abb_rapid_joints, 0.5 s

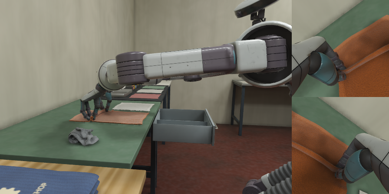R joints 109 12 -78 49 63 -53 19, 1026 22 825, 0 -1 -100, 93 37 0, 1, tips 20 42 154, 27 64 155, 6 63 154. L joints 115 37 -93 79 50 -68 75, 948 219 825, 0 -1 -100, -93 -38 0, 0, tips 22 -45 154, 31 -65 156, 6 -65 155. Torso joints 364. Base. Camera -15 1182 1149, 52 -84 -16, -85 -53 1
T_ROB_R: MoveAbsJ [109.4,11.6,-78.5,49.2,63.0,-53.2,18.8], vmax, fine, tool0;
T_ROB_R: g_MoveTo 0.8;
T_ROB_R: Set_thumb [20.4,42.4,154.1];
T_ROB_R: Set_index [26.6,63.9,155.1];
T_ROB_R: Set_middle [5.7,63.3,154.0];
T_ROB_L: MoveAbsJ [114.8,36.6,-92.9,79.0,49.8,-68.1,74.8], vmax, fine, tool0;
T_ROB_L: g_MoveTo 0.0;
T_ROB_L: Set_thumb [22.0,-44.5,153.8];
T_ROB_L: Set_index [30.7,-65.0,155.6];
T_ROB_L: Set_middle [6.2,-64.9,155.0];
Set_torso [363.5];
Set_base [0.0,0.0,0.0];

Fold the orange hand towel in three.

T_ROB_R: MoveAbsJ [111.6,16.4,-79.2,58.6,62.9,-57.0,23.5], vmax, fine, tool0;
T_ROB_R: g_MoveTo 0.0;
T_ROB_R: Set_thumb [25.9,79.6,138.4];
T_ROB_R: Set_index [27.9,38.6,143.5];
T_ROB_R: Set_middle [6.9,54.6,148.9];
T_ROB_L: MoveAbsJ [117.0,38.6,-91.7,84.9,50.7,-72.7,76.0], vmax, fine, tool0;
T_ROB_L: Set_thumb [25.8,-80.2,138.2];
T_ROB_L: Set_index [28.8,-39.6,143.6];
T_ROB_L: Set_middle [6.7,-53.5,148.6];
Set_torso [364.8];
Set_base [0.1,0.1,0.0];
